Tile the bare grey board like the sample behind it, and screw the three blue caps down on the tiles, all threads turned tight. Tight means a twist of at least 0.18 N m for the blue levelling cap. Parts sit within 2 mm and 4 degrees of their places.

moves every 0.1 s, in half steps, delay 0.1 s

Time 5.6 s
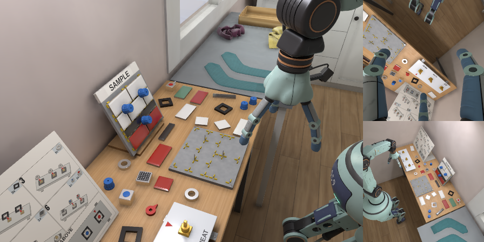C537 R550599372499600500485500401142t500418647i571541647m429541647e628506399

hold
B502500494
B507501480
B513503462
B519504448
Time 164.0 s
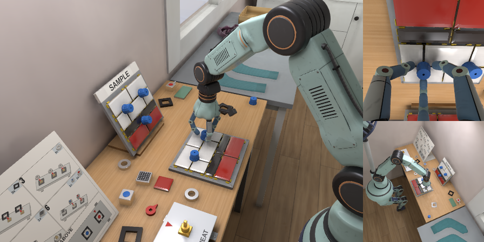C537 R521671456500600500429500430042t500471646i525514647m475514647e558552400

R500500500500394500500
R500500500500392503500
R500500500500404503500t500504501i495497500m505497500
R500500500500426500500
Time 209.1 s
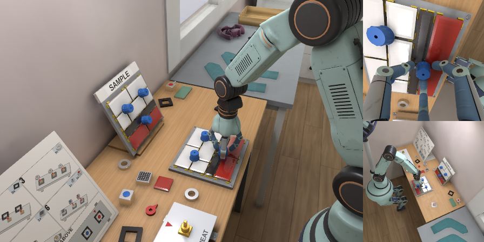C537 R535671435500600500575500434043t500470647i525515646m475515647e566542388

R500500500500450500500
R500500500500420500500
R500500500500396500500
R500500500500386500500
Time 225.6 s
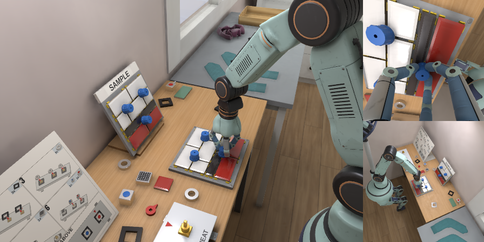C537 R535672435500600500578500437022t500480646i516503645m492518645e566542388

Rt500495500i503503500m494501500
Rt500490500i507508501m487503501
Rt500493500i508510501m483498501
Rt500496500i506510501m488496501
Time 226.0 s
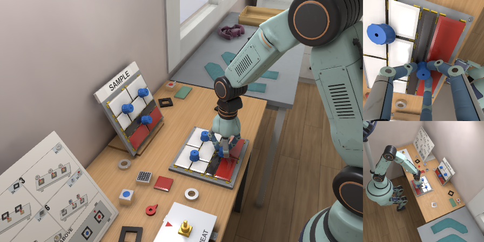C537 R535672435500600500578500437032t500475646i521506645m487520645e566542388

Ri502505501m494495501
hold
Ri499500500m500498500
hold
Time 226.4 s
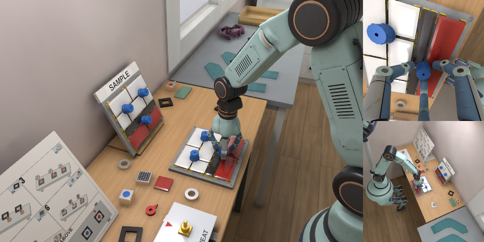C537 R535672435500600500578500437043t500471646i526515646m475515646e566542388

Rm500499500
R501498499
R501492499
R500482500t500493500i506503500m494503500
R499464501t500492500i507504500m492504500
R500448500t500493500
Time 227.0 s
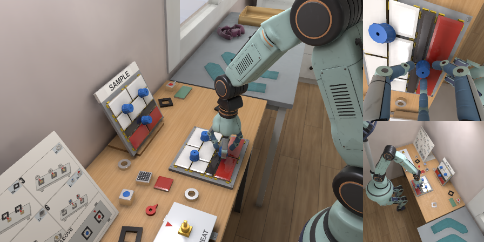C537 R535670435500600500578500437045t500469646i526515646m474515647e567541387

R500434500
R500424500
R499420501
R496422501
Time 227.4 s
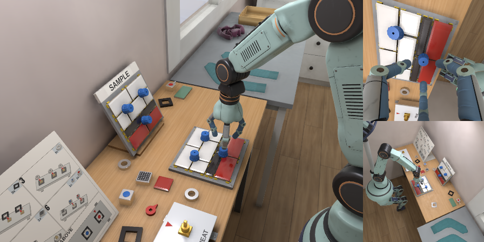C537 R535656435500600501578501437059t500463646i532519646m467519647e573537379

R494430503
R496442501
R496460501
R497478500
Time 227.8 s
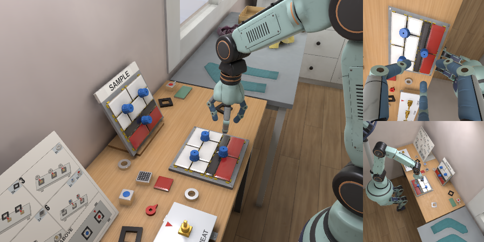C537 R534640435500600501578501437060t500462646i533519646m467519647e578534373

R499490501
R500496500
hold
hold
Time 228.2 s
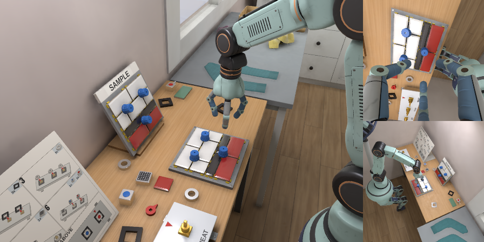C537 R534637435500600500578500437060t500462646i533519646m467519647e578533372

hold
hold
hold
hold
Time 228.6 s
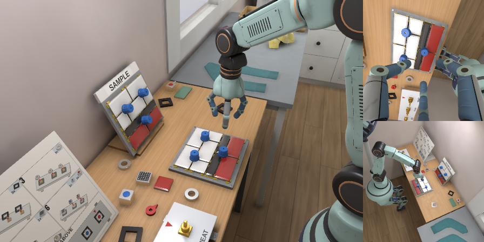C537 R533637435500600500578500437060t500462646i533519646m467519647e578533372

hold
hold
hold
hold
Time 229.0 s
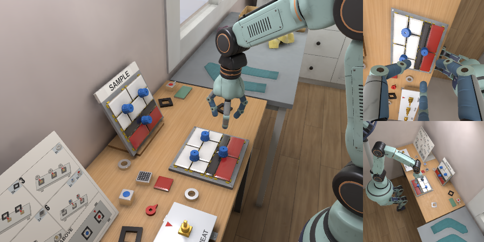C537 R533637435500600500578500437060t500462646i533519646m467519647e578533372

done
